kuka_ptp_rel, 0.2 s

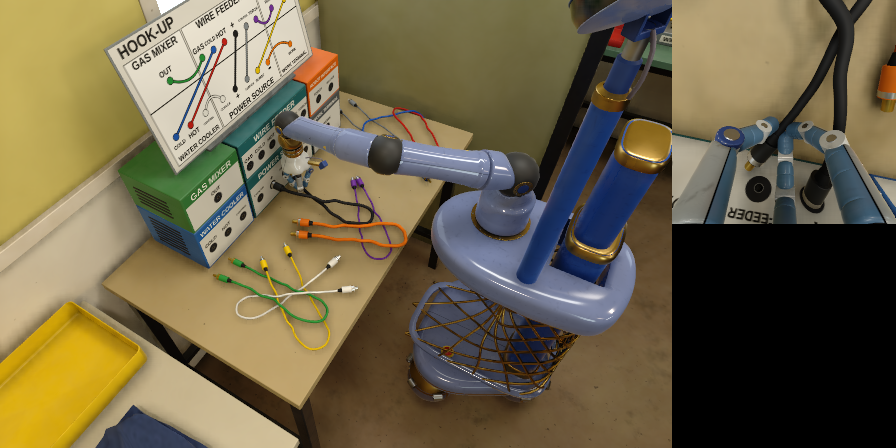R joints -38 73 -62 58 -123 -78 96, 653 129 842, -1 -5 -100, 29 95 -6, 7, tips 0 -15 149, 6 8 147, -7 6 147. Torso joints 501. Base. Camera -33 956 1911, 36 -53 -76, -85 -52 -4

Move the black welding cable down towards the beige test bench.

PTP_REL {A1 -0.18, A2 -1.81, A3 -0.40, A4 5.77, A5 -0.11, A6 1.78, A7 -4.68}
GRIP(0.0)
SET_thumb({thumb_x 0.0, thumb_y 2.4, thumb_z -1.3})
